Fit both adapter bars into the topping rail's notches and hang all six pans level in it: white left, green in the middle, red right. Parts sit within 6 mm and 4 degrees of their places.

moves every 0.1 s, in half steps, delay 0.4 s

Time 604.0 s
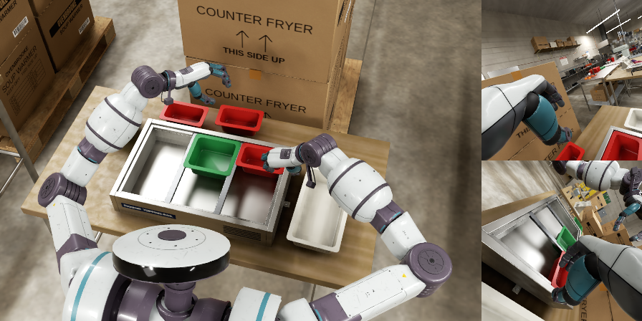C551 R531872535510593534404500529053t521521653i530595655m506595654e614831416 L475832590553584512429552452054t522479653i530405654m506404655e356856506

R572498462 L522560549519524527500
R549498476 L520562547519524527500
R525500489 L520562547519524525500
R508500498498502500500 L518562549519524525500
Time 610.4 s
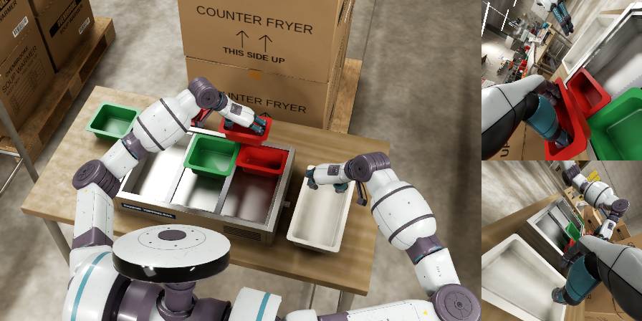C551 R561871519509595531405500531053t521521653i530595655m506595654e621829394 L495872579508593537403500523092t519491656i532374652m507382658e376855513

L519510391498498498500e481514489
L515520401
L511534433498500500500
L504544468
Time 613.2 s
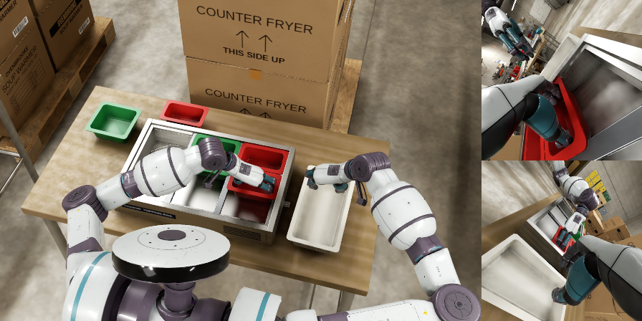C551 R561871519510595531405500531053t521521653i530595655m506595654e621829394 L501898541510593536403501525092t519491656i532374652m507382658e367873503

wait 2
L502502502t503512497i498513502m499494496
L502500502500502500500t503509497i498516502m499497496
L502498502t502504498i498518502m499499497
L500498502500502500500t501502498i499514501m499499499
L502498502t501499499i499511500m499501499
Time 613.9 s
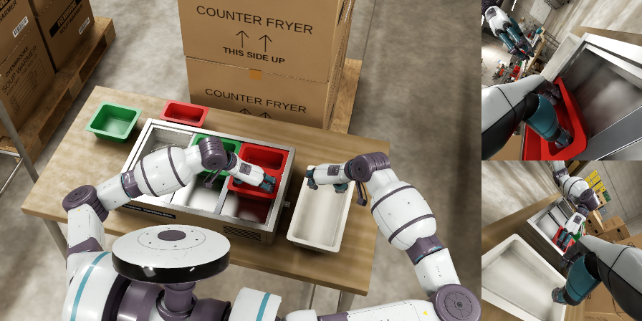C551 R561871519510595531405500531053t521521653i530595655m506595654e621829394 L502898542510593536403501525088t520492655i531380653m506387656e367873503

Lt500496499i500511500m500504500
L504498500t500493500i500505500m500507500
L504494500t500491500i500504500m500510500
L502476500t500497500m500511500
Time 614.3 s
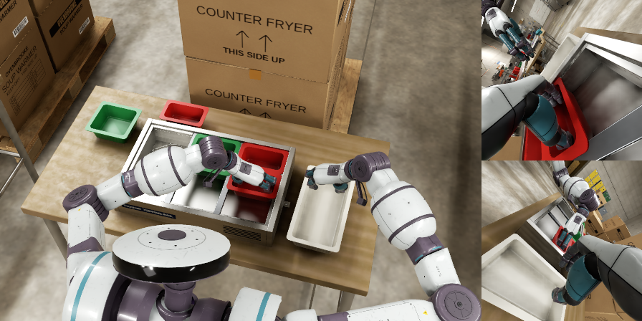C551 R561871519510595531405500531053t521521653i530595655m506595654e621829394 L502898542511593536404501527075t522489654i530398655m506390655e367873503

L500450500t500497500m500505500
L498420502t500498500m500505500e503458522
L492406508t500490499i500507499m500502499
L472414535t499500500i500501500m500501500
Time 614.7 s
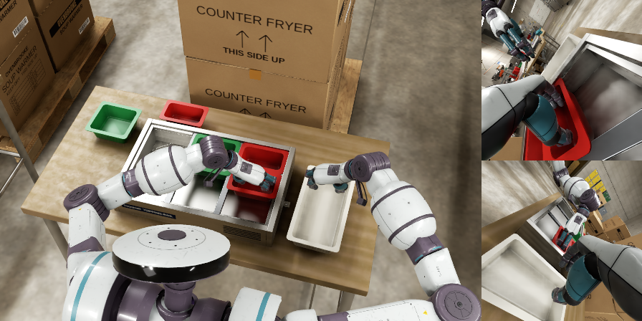C551 R561871519510595531405500531053t521521653i530595655m506595654e621829394 L503896542510593536404501526059t522482653i530404654m506400655e368872504

L451440562t500501500i500499500m500501500
L434468583
L428490590
L428500594
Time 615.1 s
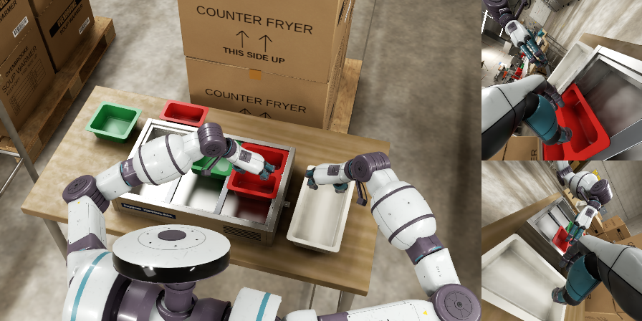C551 R561871519510595531405500531053t521521653i530595655m506595654e621829394 L500879545511593536404501527049t522476653i530408654m506404654e368863508

L428500594
L430500591
L430500589e486480501
L428500592500500502500
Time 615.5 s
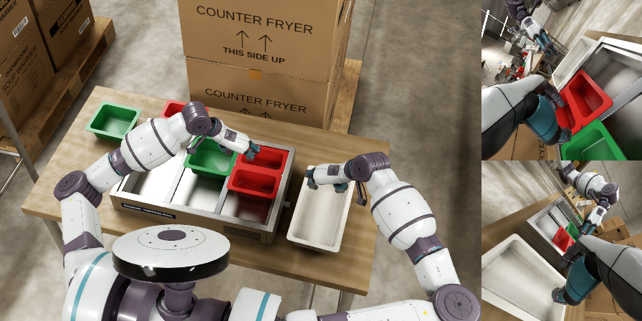C551 R561871519510595531405500531053t521521653i530595655m506595654e621829394 L487875563511593535404501527053t521479653i530405654m506405654e362860507

L426498592
L428502590
L430502591
L430500591
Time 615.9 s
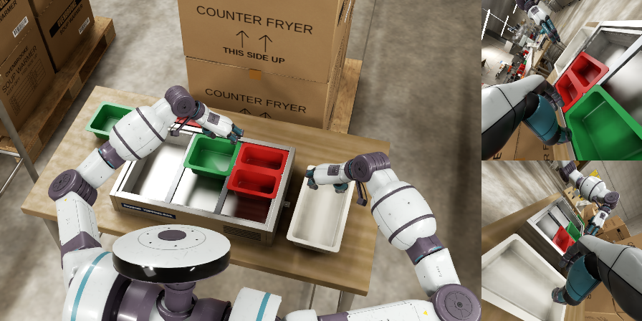C551 R561871519510595531405500531053t521521653i530595655m506595654e621829394 L472875582511593535404501527053t521479653i530405654m506405654e359856507

L430500591
L428500590e525468519
L430500591502500502500e533460522
L428504592
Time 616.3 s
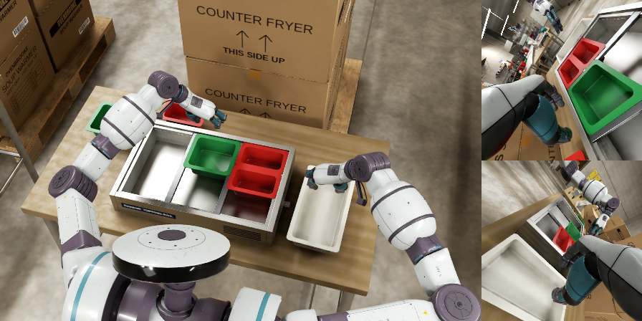C551 R561871519510595531405500531053t521521653i530595655m506595654e621829394 L458875601511593535404501527053t521479653i530405654m506405654e362853509

L434516587
L443544573
L459568556
L476578533
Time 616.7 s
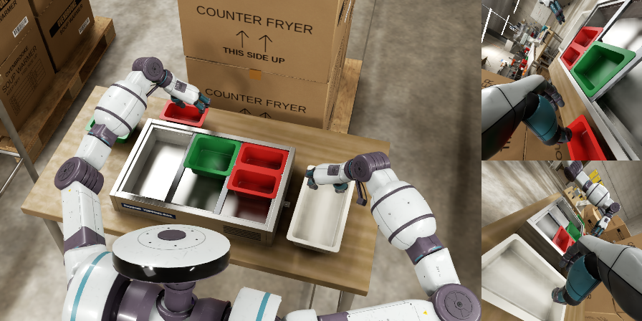C551 R561871519510595531405500531053t521521653i530595655m506595654e621829394 L441876621511593535404501528053t521479653i530405654m506405654e369846513

L491562516
L498538504
hold
hold
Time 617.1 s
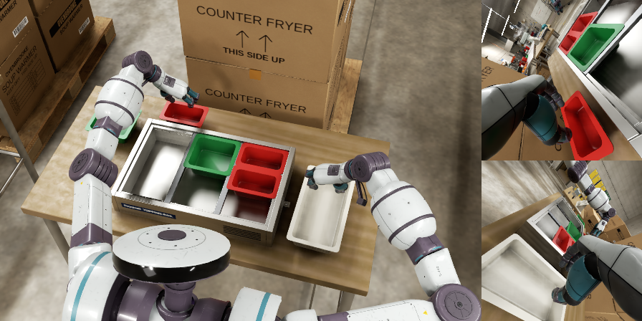C551 R561871519510595531405500531053t521521653i530595655m506595654e621829394 L434887631511593534404501528053t521479653i530405654m506405654e380843517

hold
hold
hold
L502518500
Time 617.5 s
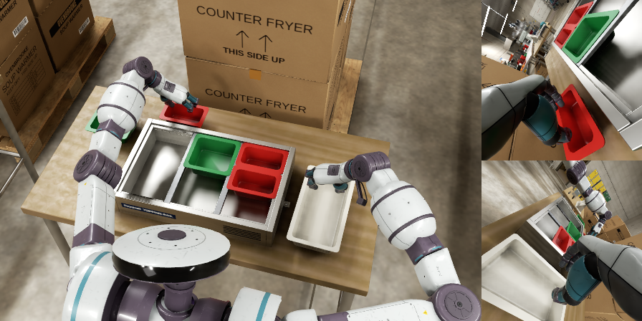C551 R561871519510595531405500531053t521521653i530595655m506595654e621829394 L434892632510593535404500527053t521479653i530405654m506405654e381845516

L504536500500502500500
L504552500
L502552502
L500552502
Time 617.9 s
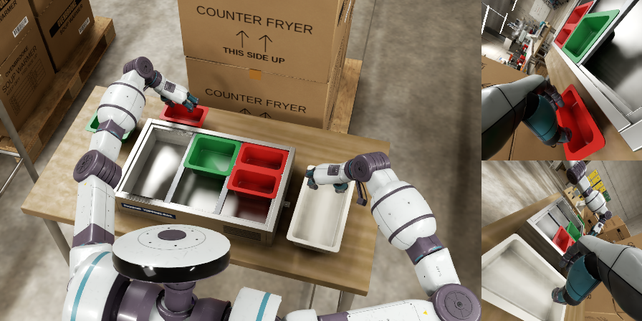C551 R561871519510595531405500531053t521521653i530595655m506595654e621829394 L434893632510593535404500527053t521479653i530405654m506405654e381845516

L500542500
L500524500
hold
hold
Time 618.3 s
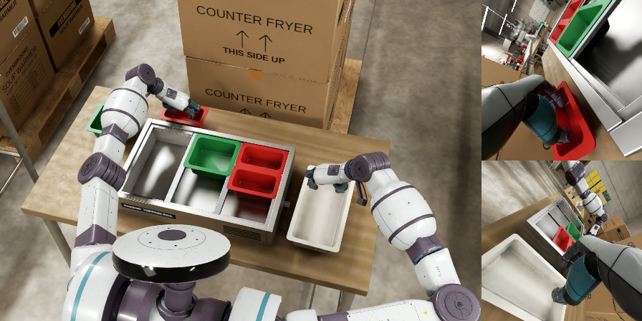C551 R561871519510595531405500531053t521521653i530595655m506595654e621829394 L434904632510593535404500528053t521479653i530405654m506405654e384849516

hold
Lt499509500i500491500m500489500
Lt497516501i500484500m500484502
Lt496517501i500484500m500484502
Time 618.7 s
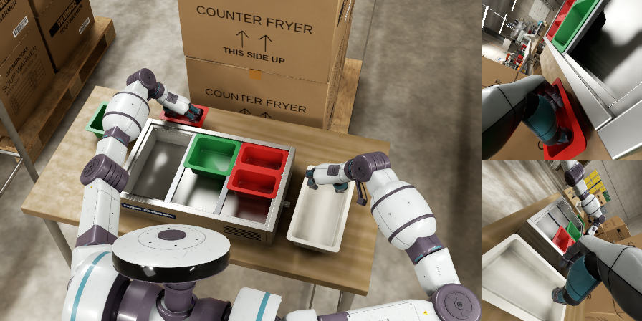C551 R561871519510595531405500531053t521521653i530595655m506595654e621829394 L434907632510593535404500528053t521479653i530405654m506405654e385850516

Lt497515500i501484499m500483500
Lt497516498i502484497m500483499
Lt497521496i502484497m501483499
Lt497529493i501484496m501483499
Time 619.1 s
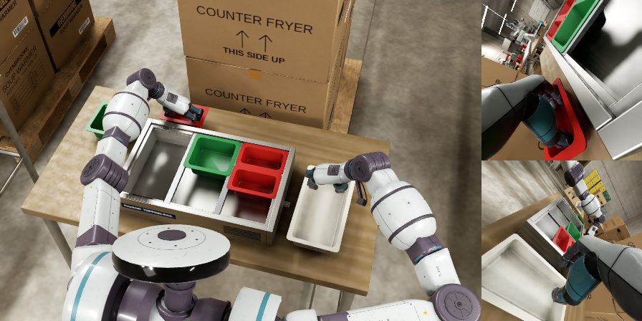C551 R561871519510595531405500531053t521521653i530595655m506595654e621829394 L434907632510593535404500528082t519493654i530391654m506391656e385850516

Lt498532491i501484495m501483498
Lt499533491i501484495m500483498
Lt501534491m500483498
Lt502534491i500484495m499483498
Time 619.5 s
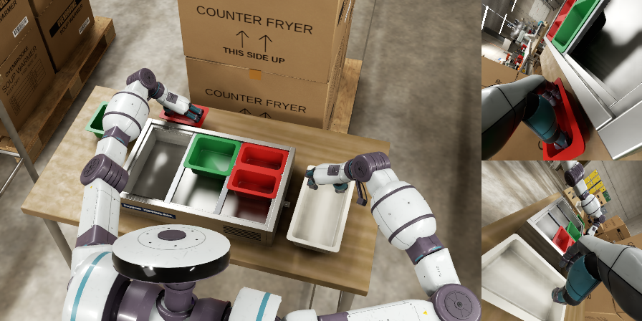C551 R561871519510595531405500531053t521521653i530595655m506595654e621829394 L434906632511593535404500528091t515492655i532376653m507384657e385850516

hold
L500498500
L500482500
L500460500e486480507
L500428500
L502404496
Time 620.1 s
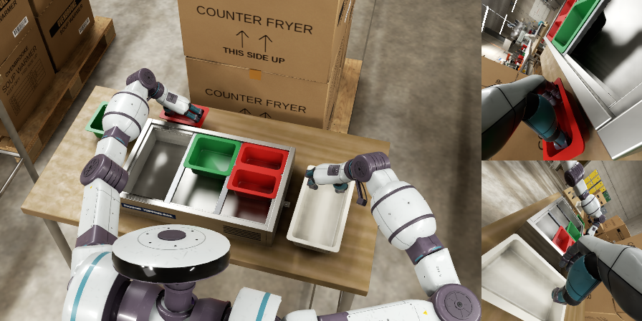C551 R561871519510595531405500531053t521521653i530595655m506595654e621829394 L434906632511593535404500528092t515492655i531376653m506384658e385850516

L505390488
L511390477
L522408455
L535426432e431508481
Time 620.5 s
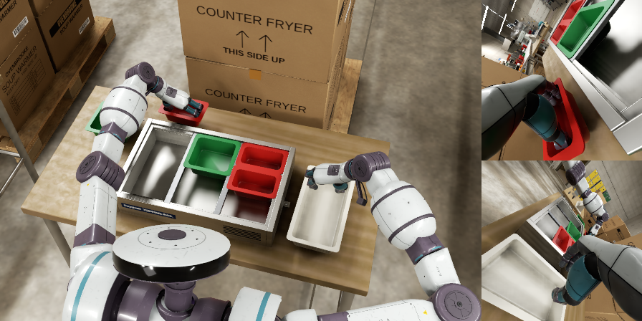C551 R561871519510595531405500531053t521521653i530595655m506595654e621829394 L434891631510593536404500528092t516492655i531376653m506384658e381845516

L546456412498500498500
L549478402498498498500
L553496397
L553500395
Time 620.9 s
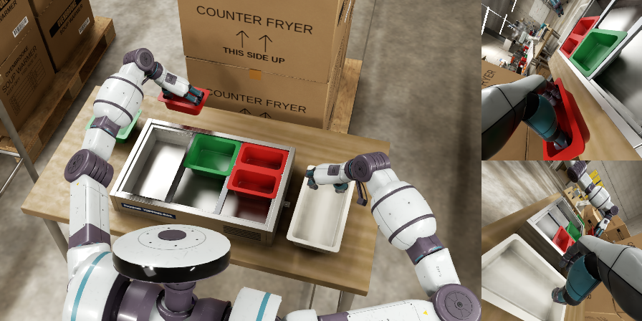C551 R561871519509595531405500531053t521521653i530595655m506595654e621829394 L439874623509593536404499528092t516492655i531376653m506384658e370844514

L555502395498500498500
L555502395e461520476
L555502397498500498500e467516480
L553504395498500498500e473516481
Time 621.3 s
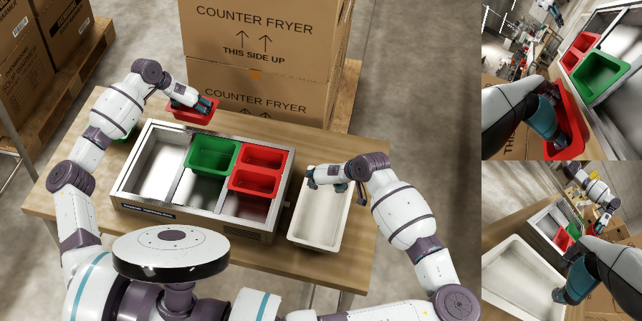C551 R561871519509595531405500531053t521521653i530595655m506595654e621829394 L449871603509593536404499526092t516492655i531376653m506384658e357850508

L553502397e479516485
L553500395498500498500
L553502397498498498500
L555502395
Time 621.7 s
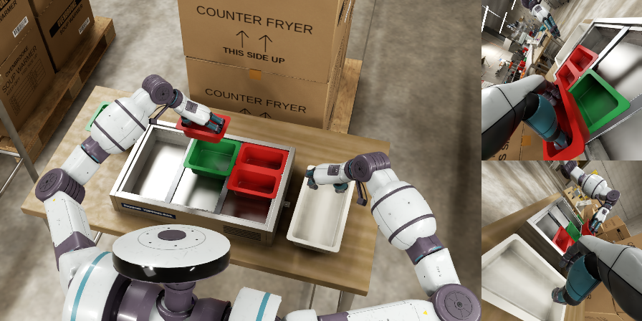C551 R561871519510595531405500531053t521521653i530595655m506595654e621829394 L461871578509593536403499525092t516492655i531376653m506384658e350854504

L555502395
L555500397498500498500
L553500397
L553500397498498500500e518504507
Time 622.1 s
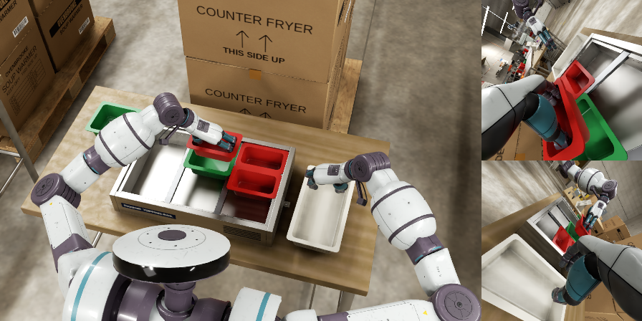C551 R561871519510595531405500531053t521521653i530595655m506595654e621829394 L470871560509593536403500524092t516492655i531376653m506384658e348857502

L553500397
L553500397
L551510399500500498500
L546520410
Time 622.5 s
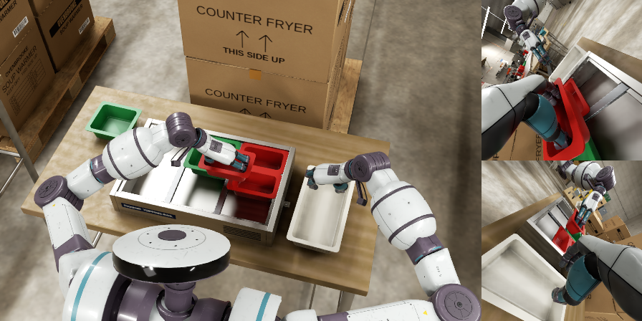C551 R561871519510595531405500531053t521521653i530595655m506595654e621829394 L481872538509593536403500523092t516492655i531376653m506384658e350859502

L531534440
L515544471498500500500
L504532492
hold
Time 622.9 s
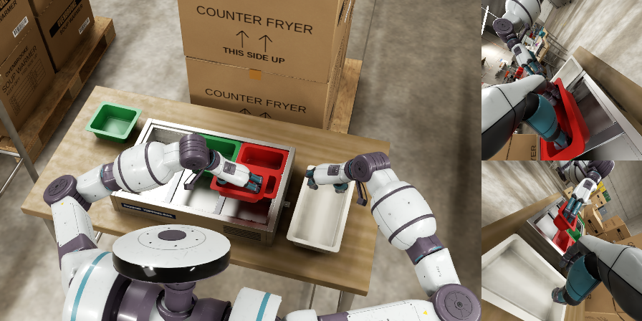C551 R561871519510595531405500531053t521521653i530595655m506595654e621829394 L491873518509593536403501522092t516492655i531376653m506384658e357862504

hold
hold
L500520502500502500500
L500542506502502498500
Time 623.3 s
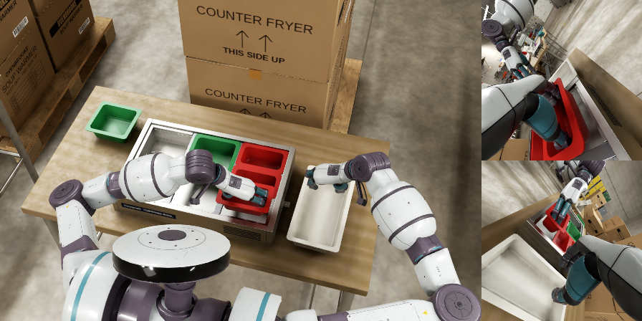C551 R561871519510595531405500531053t521521653i530595655m506595654e621829394 L493879514509593536402501522092t516492655i531376653m506384658e358866503

L498556506502502498500
L498554504502502498500
L500550500
L500544498
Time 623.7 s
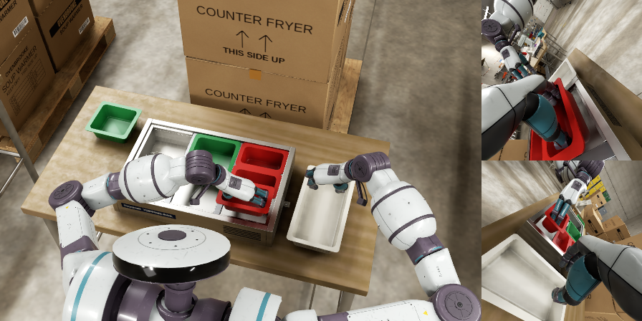C551 R561871519510595531405500531053t521521653i530595655m506595654e621829394 L493883515509593536403501523092t516492655i531376653m506384658e357868502

L500532500
L500522500
L502512496
L504506494
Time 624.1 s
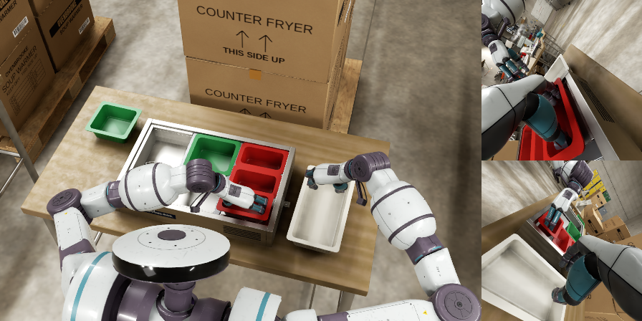C551 R561871519510595531405500531053t521521653i530595655m506595654e621829394 L493894515510593536403502524092t516492655i531376653m506384658e355873498

L504504492
L504506494
L502510498
L500510500
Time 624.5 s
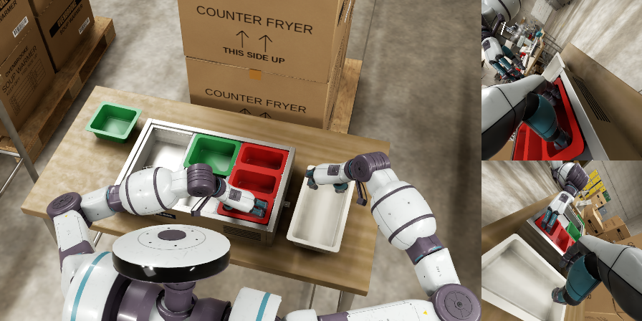C551 R561871519510595531405500531053t521521653i530595655m506595654e621829394 L494897515510593536403502524092t516492655i531376653m506384658e355875497

L500508500
hold
hold
L500504500t506511498i499511502m500496497
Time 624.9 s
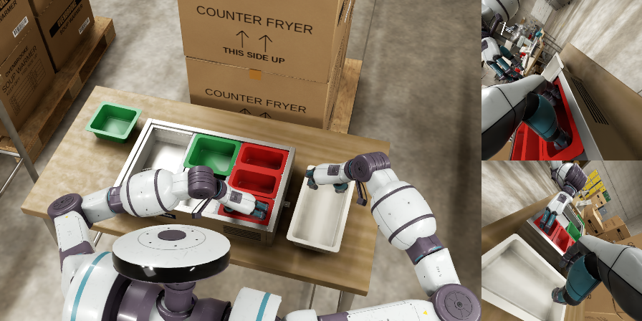C551 R561871519510595531405500531053t521521653i530595655m506595654e621829394 L494898514510593536403501524092t516492655i531376653m506384658e355876497

L500502500500502500500t506507498i499514502m500499497
L500500500t506503498i499517501m500501497
L500500500500502500500t504500498i500513500m500502498
L502500500t503498499i500511500m500504499
Lt502495499i500511500m500507500
L502500500t501492500i500506500m500509500
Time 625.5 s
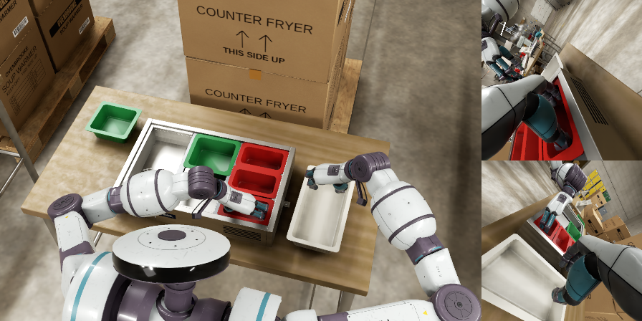C551 R561871519510595531405500531053t521521653i530595655m506595654e621829394 L494898514511593536403501525081t518492654i530390655m506390655e355875497

L502494500t500490500i500504500m500510500
L502474498t500496500m500505500
L502450500t500497500m500504500e507472518
L498422502t500496500i500504500m500501500
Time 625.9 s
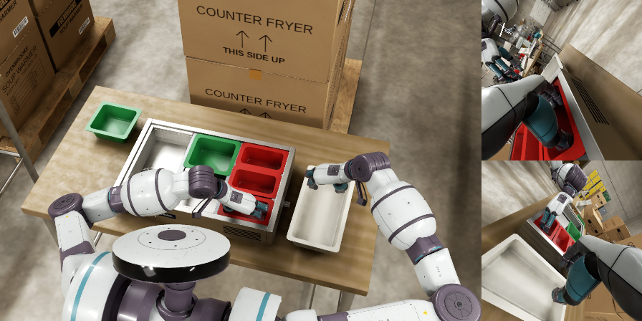C551 R561871519510595531405500531053t521521653i530595655m506595654e621829394 L494898514511593536403501525068t521487653i530402654m506396654e356876497

L490404508t501485498i500511499m500505499
L467412526t500499500i500499500m500501500
L442434549
L421466564
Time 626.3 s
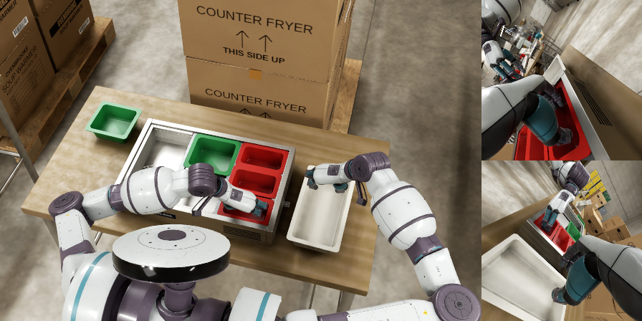C551 R561871519510595531405500531053t521521653i530595655m506595654e621829394 L495889514511593536403502525055t521480653i530405654m506404654e357871500

L413488572498502500500
L409500574
L411500574t500501500
L411500572
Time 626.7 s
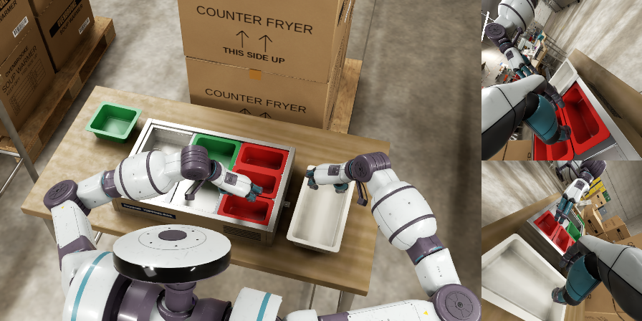C551 R561871519509595531405500531053t521521653i530595655m506595654e621829394 L487875521511592537403502525051t521477653i530406654m506405654e349862500

L411502572500500502500e447476471
L411502572e453474474
L411498574
L411500574
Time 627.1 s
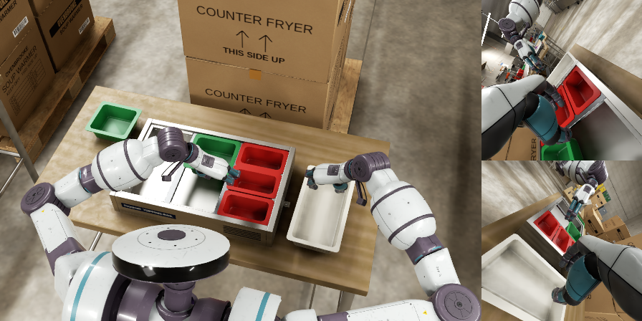C551 R561871519510595531405500531053t521521653i530595655m506595654e621829394 L469875536512593536404502527053t521479653i530405654m506405654e336859493

L411500574500502502500
L411500572
L411500572
L411502572e484486491
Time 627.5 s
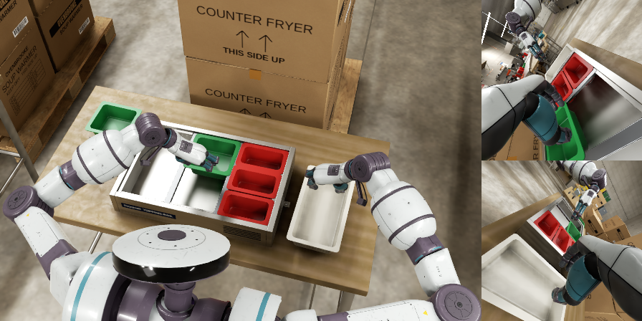C551 R561871519510595531405500531053t521521653i530595655m506595654e621829394 L451875551511593535404501527054t521479653i530405654m506405654e327854488

L411502572e488484495
L411500574500500502500e494488498
L411498574e502490506
L411500574e506492510
